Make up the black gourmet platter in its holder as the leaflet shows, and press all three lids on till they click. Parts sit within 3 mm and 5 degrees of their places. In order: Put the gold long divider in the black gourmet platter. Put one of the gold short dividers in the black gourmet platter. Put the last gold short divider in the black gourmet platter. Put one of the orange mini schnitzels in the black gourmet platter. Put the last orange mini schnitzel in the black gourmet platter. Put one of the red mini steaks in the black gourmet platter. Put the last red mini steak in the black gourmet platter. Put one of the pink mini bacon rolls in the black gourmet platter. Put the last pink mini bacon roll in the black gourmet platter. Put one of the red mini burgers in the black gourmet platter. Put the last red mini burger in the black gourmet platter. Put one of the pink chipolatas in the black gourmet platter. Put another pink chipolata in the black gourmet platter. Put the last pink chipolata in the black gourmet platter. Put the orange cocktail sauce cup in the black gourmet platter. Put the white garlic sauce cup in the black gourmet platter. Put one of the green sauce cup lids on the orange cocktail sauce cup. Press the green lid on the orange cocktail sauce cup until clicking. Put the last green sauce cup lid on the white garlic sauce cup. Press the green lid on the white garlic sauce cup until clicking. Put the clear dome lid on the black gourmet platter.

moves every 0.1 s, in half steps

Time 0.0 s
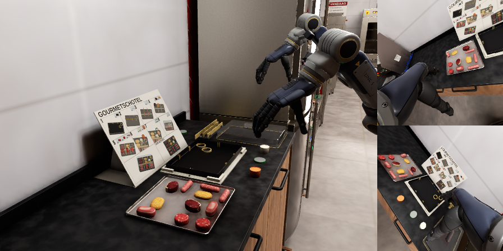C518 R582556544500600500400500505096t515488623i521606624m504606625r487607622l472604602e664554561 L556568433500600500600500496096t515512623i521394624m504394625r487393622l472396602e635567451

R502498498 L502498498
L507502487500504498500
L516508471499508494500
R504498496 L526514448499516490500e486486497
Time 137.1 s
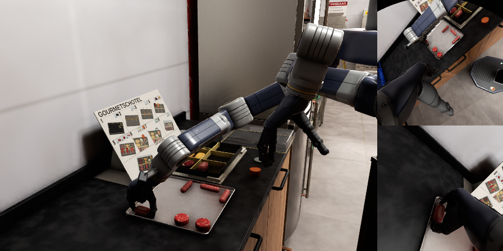C518 R462634449500600500415500552036t515511625i515579625m506544574r490540566l478539559e538573493 L556571403532593481579463452096t515512623i521394624m504394625r487393622l472396602e576537466

Rt500505500
Ri501496500m500500497r500500497l501500497
Rm500500497l500501498
Rr500501498
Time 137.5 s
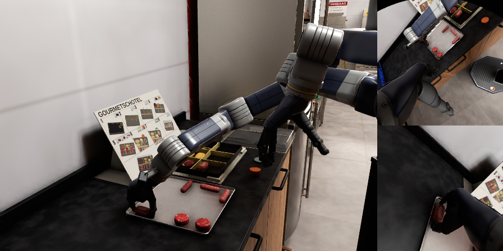C518 R462634449500600500415500552035t515512625i515579626m506544569r490540562l479540556e538573493 L556571403532593481579463452096t515512623i521394624m504394625r487393622l472396602e576537466

Rt500505499i500495499
hold
R502488500
R504474500
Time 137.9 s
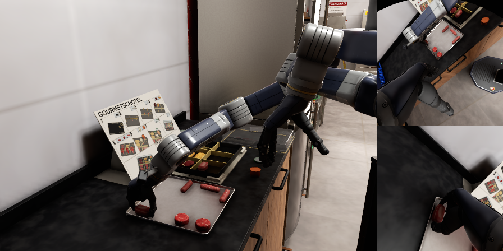C518 R462633448500600500415500552033t515513624i515578625m506544569r490541561l479540555e537573493 L556571403532593481579463452096t515512623i521394624m504394625r487393622l472396602e576537466

R504460502500496500500
R506456505500490500500e490486527
R518468521500480500500e493498559
R533484537500470500500
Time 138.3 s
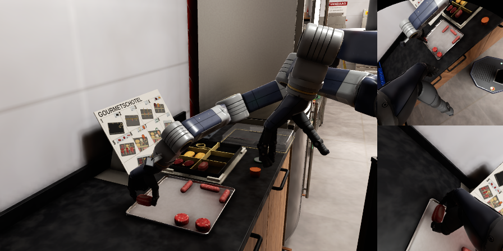C518 R464625451500600500409500542033t515513624i515578625m506544569r490541561l479540555e536572501 L556571403532593481579463452096t515512623i521394624m504394625r487393622l472396602e576537466

R551496556500458498500
R562498569500450498500
R569498576500446500500e552534634
R573500578500444500500e566526631
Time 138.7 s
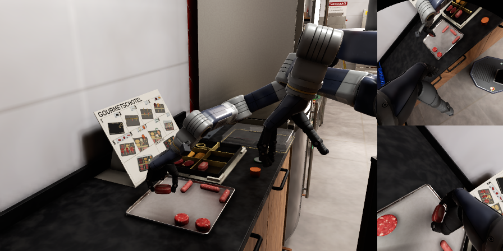C518 R478625467500600500400500505032t515513624i515577625m506544569r490541561l479540555e544579529 L556571404532593481579463452096t515512623i521394624m504394625r487393622l472396602e576537466

R575500576500444498500e577518622
R575500576500442498500e586510611
R575500576500442498500e591500603
R573498578500442498500e594488592
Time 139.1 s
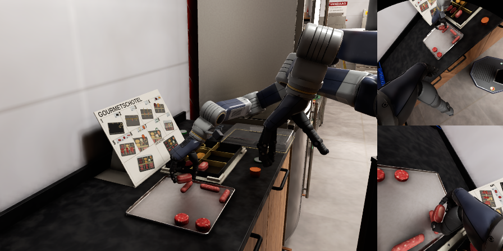C518 R493625482500600500406500467032t515513624i515577625m506544569r490541561l479540555e563582554 L556571404532593481579463452096t515512623i521394624m504394625r487393622l472396602e576537466

R571498578500442500500e593476582
R571500578498442500500
R571500578500444498500
R569498576500446498500
